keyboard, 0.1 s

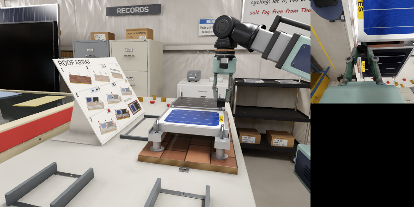R 229 143 732, -1 100 1, -96 -1 27, 25. Base. Camera 1157, 0 22 98, 100 0 0

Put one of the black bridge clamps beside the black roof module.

> f2 s1 i1 j1 x10
